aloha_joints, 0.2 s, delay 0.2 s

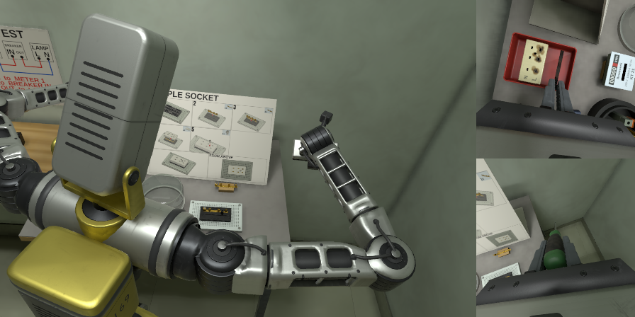R joints 94 72 -81 116 -111 73 -146, 509 -319 255, 64 -1 -77, 16 -98 14, 29. L joints 93 62 -111 72 -58 62 -71, 512 369 73, 14 -40 -91, -94 -33 0, 6. Torso joints 394. Base. Camera -283 -329 925, 71 21 -68, 35 -93 8
[1.617, 1.077, -1.944, 1.260, -1.012, 1.084, -1.243, 0.05, 1.636, 1.259, -1.408, 2.017, -1.946, 1.268, -2.552, 0.26, 0.394, 0.000, 0.000, 0.000]

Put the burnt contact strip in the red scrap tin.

[1.583, 1.044, -1.944, 1.258, -1.014, 1.042, -1.227, 0.00, 1.636, 1.259, -1.408, 2.017, -1.947, 1.268, -2.552, 0.00, 0.394, 0.000, 0.000, 0.000]
